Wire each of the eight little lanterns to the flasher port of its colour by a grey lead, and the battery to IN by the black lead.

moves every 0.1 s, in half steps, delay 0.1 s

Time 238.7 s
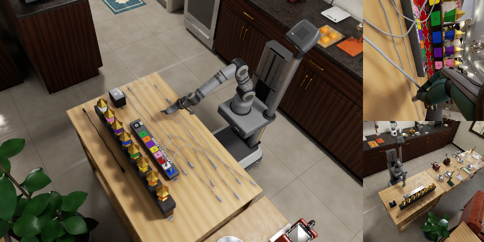C553 R499844524463580548417495444000t512535604i514542605m505538553e600775554

R511540492
R517536479
R520530472
R521528470
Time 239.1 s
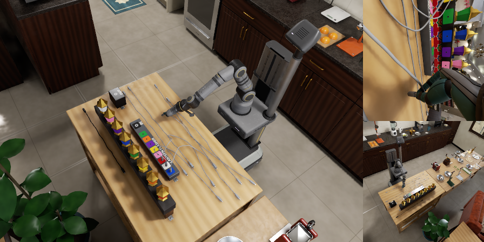C553 R500851525463577552418500442000t512535604i514542605m505538553e598776552

R519528471
R518530473
R516528477
R514526480e489508495
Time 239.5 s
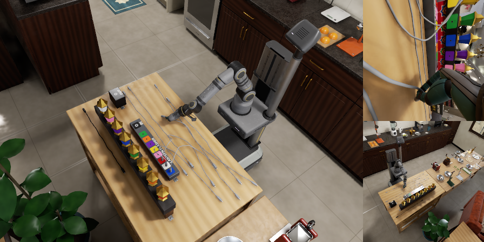C553 R503856520463577552418500442000t512535604i514542605m505538553e597777549

R510518485
hold
R501504498
hold
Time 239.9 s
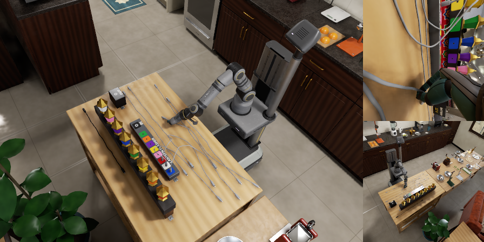C553 R505859517463577552418500442000t512535604i514542605m505538553e595778549

hold
hold
hold
Rt502508498i501494498
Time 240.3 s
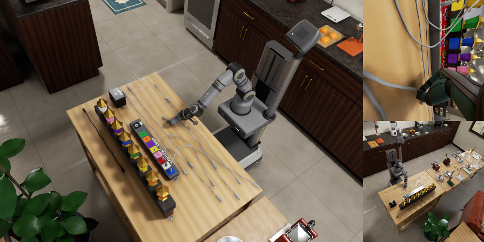C553 R505860517463577552418500442000t512535604i514542605m505538553e595778549

Rt501492502i499513503m500499502
Rt500476503i498529503m500499505
Rt499463501i498540499m500498507
Rt501465499i500531498m500499507
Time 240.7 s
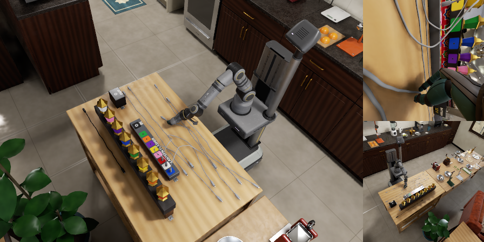C553 R505860517463577552418500442014t512522606i513560608m505537556e595778549

Rt501475497m500499503
Rt501486497i500513497m500501503
hold
hold
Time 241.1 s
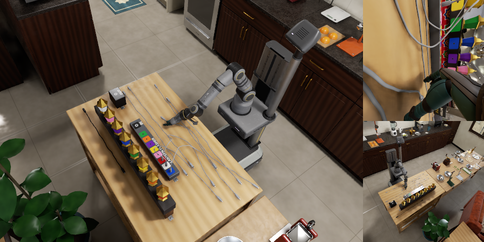C553 R505860517463577552418500442056t513492604i513585605m505536562e595778549

Ri500503499
R500496500t500502501i500498501
R500490500t500507502i500493502m500500499
R500482500t500503501i500496501
R499478502
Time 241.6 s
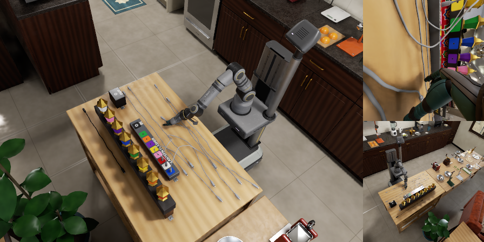C553 R505859517463577552418500442056t513492604i513585605m505537563e596778549

R496476503t500505501i500495501
R494478504502498501500t500503500i500498499m500500501
R491484505503496499500t500503499i500497497
R491490505503494499500t500502497i500499495
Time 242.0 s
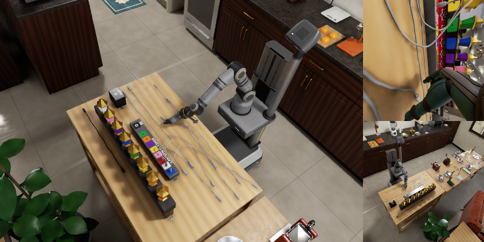C553 R505856517463577552418500442050t513496605i513581606m505537562e597777550

R490494506504494497500t500503495i500497493
R489498508504492497500t500504494i500497494
R489500508t500504494i500496494
R489502508503492499500t500505494
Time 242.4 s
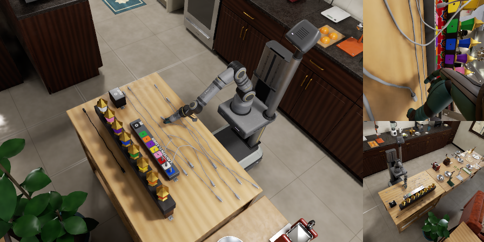C553 R504854518462576553421502439043t513501601i513576599m505537563e597777550

R490500506503494499500t500504500i500497500m500500499
R490500506503492499500t500501499i500499499
R490500506504494497500t500504495i500496496
R489500508504494497500t500503494i500497495
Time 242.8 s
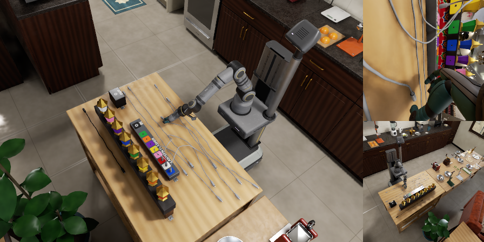C553 R502854519460575552423504436036t513506597i513572596m505537562e596777551

R488500507504494497500t500503495i500496497
R488500505503492499500t500503498
R490502506501492498500
R489502508503492499500t500500499i500499499
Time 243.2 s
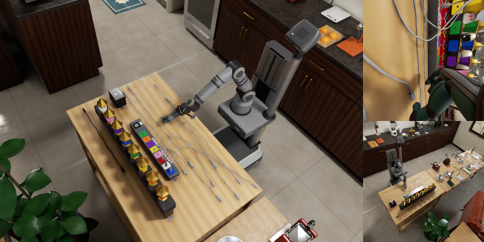C553 R500854520459575552426506433030t513509591i513568592m505537562e595777552

R489502508503494499500t500503499i500496499
R490500506504494497500t500504500i500499500
R490500506504494497500t500504500i500497500
R490498506504492497500i500497500
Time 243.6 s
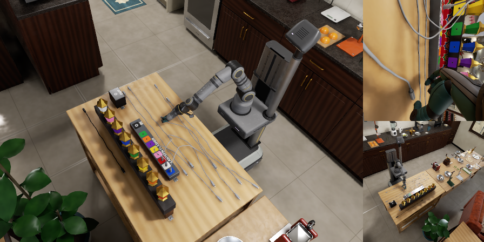C553 R498855521458575552429508430026t513512591i513565591m505537562e594778552

R490500506503492499500t501503500i501495500
R490500506t501503500i501495500
R490500506503494499500i501496500
R490500506t500502500i500497500
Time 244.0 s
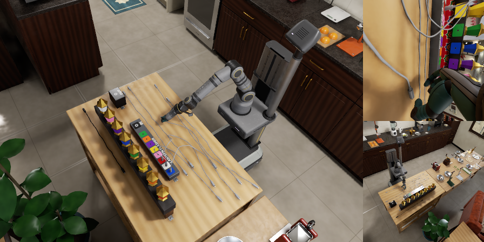C553 R497855522456574551432510427020t514516591i514561591m505537562e594778553

R493500505503494499500t500502500
Rt500501500
Rt500502499i500497499
Rt500502500i500500501
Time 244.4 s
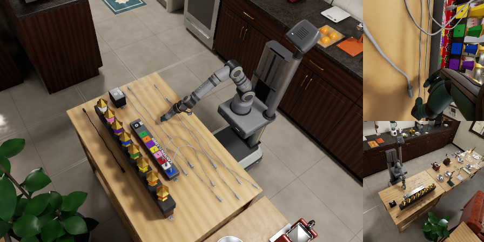C553 R496855523455574551434511426016t514518591i514558591m505537562e593778554

Rt500503499i500497499
Rt500501500i500501500m500500501
Ri500501500
hold
R497504501
R496514505
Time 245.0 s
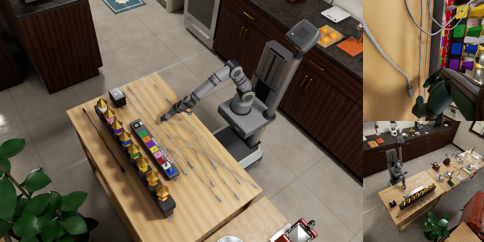C553 R496855523455574551434511426014t514521590i514558591m505537563e593778554

R493524505499498497500t500501500
R491536509i500499500
R489538508
R493536505
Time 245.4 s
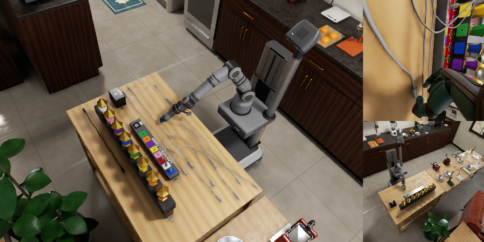C553 R494859524455574550435511425013t514521590i514557591m505537563e591779554

R496526503
hold
hold
R500502500
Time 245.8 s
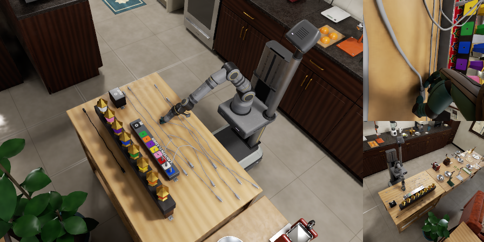C553 R494863525455574550435511425013t514521590i514557591m505537563e589781552

hold
Rt501504500i501496500
hold
Rt501504500i501495500
Rt500503500i500496500
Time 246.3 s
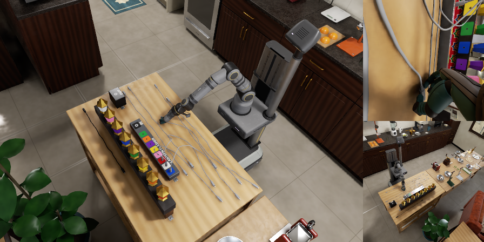C553 R494863525455574550435511425009t515524590i515554591m505537563e589781552

Ri500496500
Rt500502500i500496500
Rt500502500i501496501
Rt500502500i500498501
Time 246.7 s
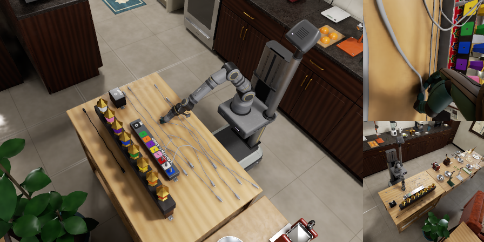C553 R494863525455574550435511425004t515527591i515551591m505537563e589781552

Rt500500499i500498499m500500499
Rt501503497i501495497m500500497
Rt501507496i502493495
Rm500500497
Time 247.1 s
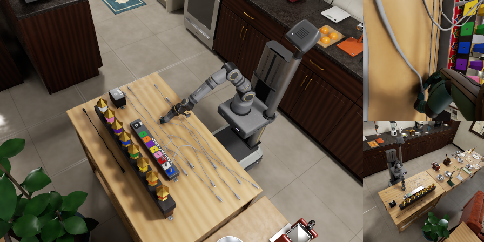C553 R494863525455574550435511425003t515527590i515549591m505537561e589781552

Rt500508497i501492497m500500497
hold
Rm500500497
hold
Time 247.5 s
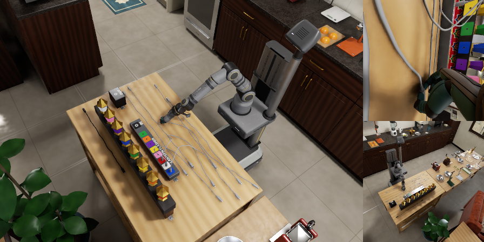C553 R494863525455574550435511425003t515527590i515549591m505537558e589781552

hold
R499488502t501509496m500500498
R498474499
R498448495495502497500t501507497i501493496m500500498
R498426490489504495500t501504498i501496497m500500498
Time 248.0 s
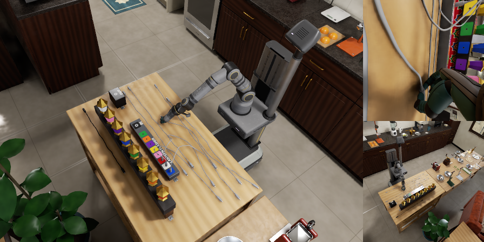C553 R494862525455574550435511425003t515528590i515549592m506537555e590781553

R497402483484506492500t501503499i501496498m500501498
R498384477480508490500m500501499
R497376470475512488500
R498378463469514485500
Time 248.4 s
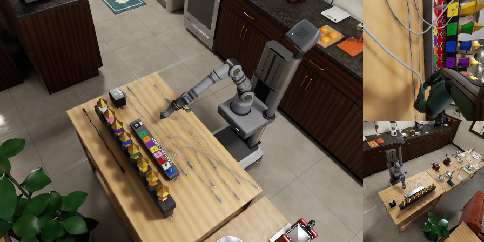C553 R494850523459579546433509426003t515527590i515549591m506538553e592778557

R497400456466514483500
R497426452462514482500
R496458449462516482500
R495480446460516481500
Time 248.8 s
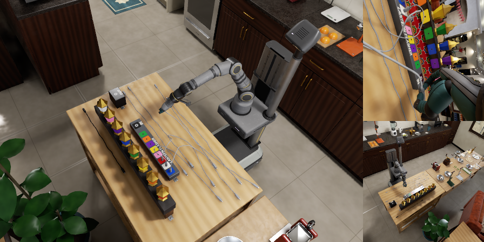C553 R494831516469589534428502430004t515527590i516549591m506538553e592778559

R496498445462516482500
R496506445462516482500
R496510445462518482500t500504498
R497510443460518481500
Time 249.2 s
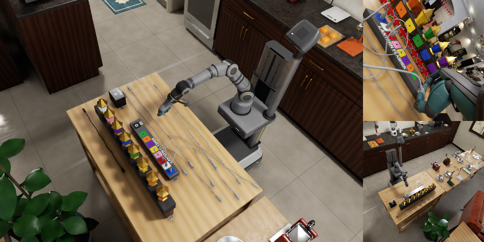C553 R494828505484598513421495439004t515527590i516549591m506538553e587782558

R498510445460516481500
R498510445460516482500t500505498e475520501
R498510445461516483500t500504498
R498512445462516482500
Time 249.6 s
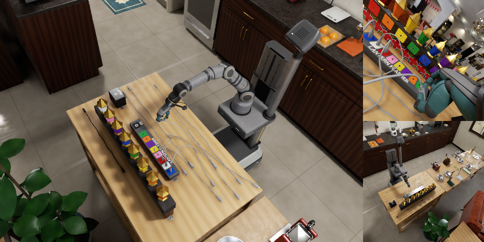C553 R494830495495600492415492449004t515527590i516549591m506538553e583785557

R498512445462516482500
R499512444460516481500
R499512444460516481500
R498512445460516481500t500504499
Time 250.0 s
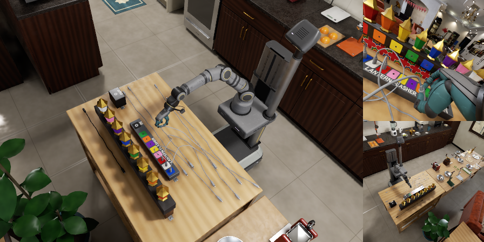C553 R494832485504595470409491459004t515527590i516549591m506538553e579789556

R498514445460516481500t500505498
R498514445460518481500t500504499
R499512444461518483500
R499514444461516483500
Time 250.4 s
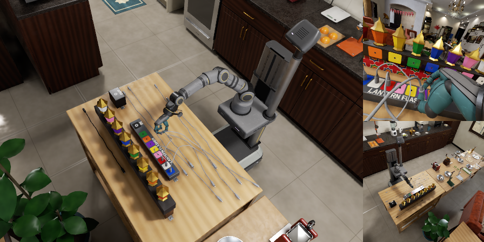C553 R494834476510587451405493469004t515527590i516549592m506538553e576792555

R496524440465514485500
R491534437469512485500
R484540437475510488500
R482542440482508491500
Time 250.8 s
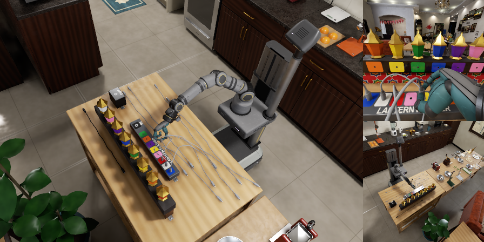C553 R493837464512572431402498480004t515527590i516549592m506538553e573797552

R483538452487506494500
R485532462
R489522477
R493514488
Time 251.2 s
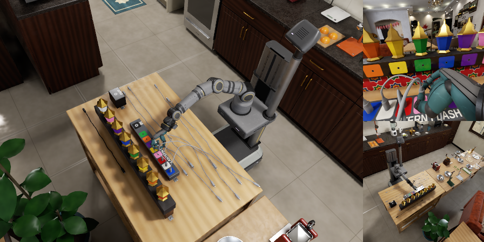C553 R490844454513565425401501484004t515527590i516549592m506538553e570805546

R496506494
hold
hold
hold
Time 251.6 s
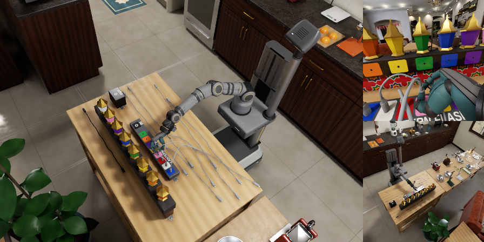C553 R489846452513565425401501484004t514527590i516549592m506538553e569808543

R499504502
R502510501
R502514501
R502512501
R500510500
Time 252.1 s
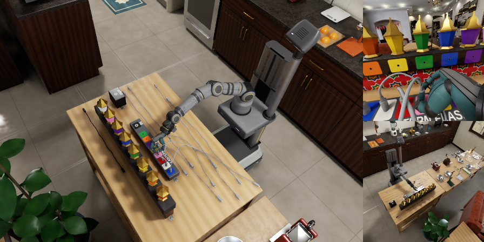C553 R490847452513565425401500484004t515527590i516549592m506538553e569808544

R500508500
hold
hold
Rt501506498i501495498
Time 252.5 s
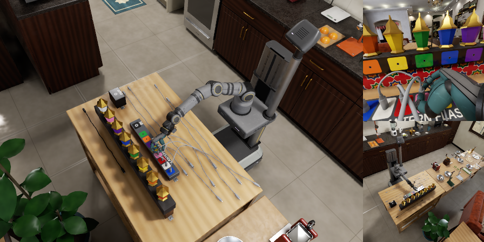C553 R490848452513565425401500484004t515527590i516549592m506538553e569809544

Rt501507497i501494497
Ri501493497
Rt501511495i502490495
Rt502519489i503483488m500499501
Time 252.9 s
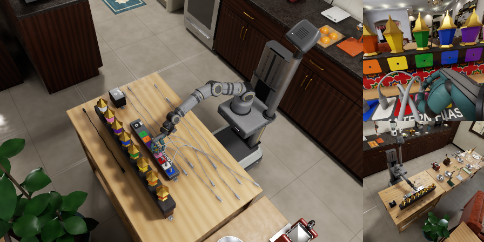C553 R490848452512565425401500484003t515528590i516549592m506538553e569809544

Rt504527480i505476479
hold
R499502502t505527480
R499506502501500503500t505528479i506475478m500501499
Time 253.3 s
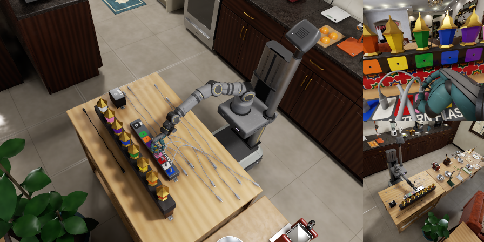C553 R490848452512565425401500484002t514528591i516549592m506537554e569809544

R502510501500500504500t505528478
R502512501500504509500
R503514499498508508500
R503516499500514509500
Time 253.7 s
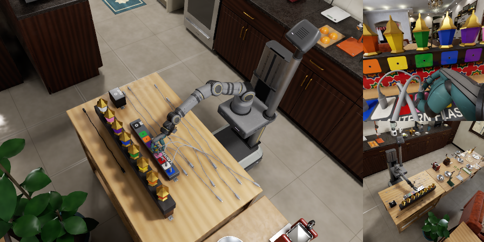C553 R489849453510565424401498485003t516528592i515549592m506538553e569808544

R504518497499520506500
R504516497502526505500
R504518497500530504500
R503518499501532503500
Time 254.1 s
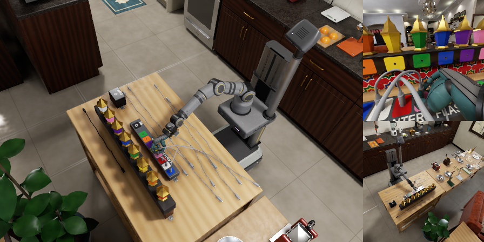C553 R489850452499564423400493495002t520529591i515549592m506538553e572803541

R503518499501532503500
R503518499502530501500
R504512500502526501500
hold
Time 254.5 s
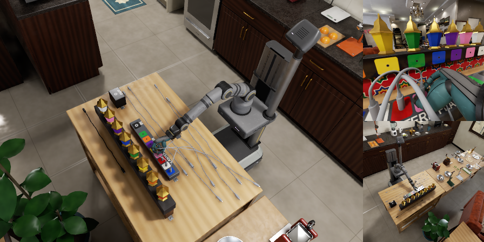C553 R489851453486564425401490511000t521531590i515549592m506538553e582799530

R503510499501508498500
hold
hold
hold
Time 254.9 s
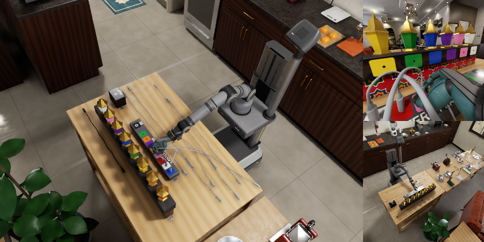C553 R489851453478564426402490520000t522531590i515549592m506538553e586799525

R503504499t498524482i506475480
R503500499t499522484i506476482
Rt498516490i504482488m500499502
Rt494502497i501496496m500498506
Rt494492501i499506499m500500507
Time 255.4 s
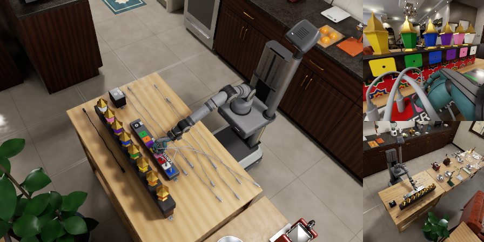C553 R489851453479564427402490520000t522531590i515549592m506538553e586799525

Rt494490502i499508500m500501506
Rt494491502i499508501m500500505
Rt497496500i500504500
Ri500501500
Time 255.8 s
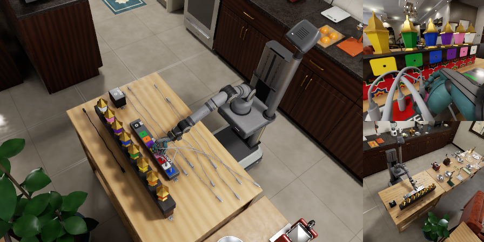C553 R489851452479565427402490520012t515523592i514556592m506537561e587799524

Rt500501499i500499500
R500494500500500496500
R500492500501500489500
R500488500501500485500
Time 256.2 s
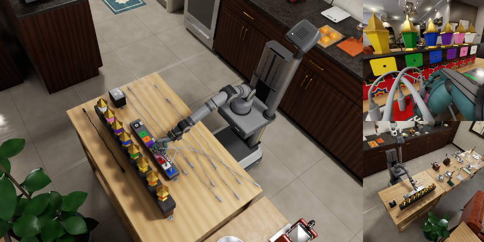C553 R489851452480565427402491520012t514522591i514556592m506536563e587799524

R500488500501500485500
R502490501499500488500
hold
R499498502
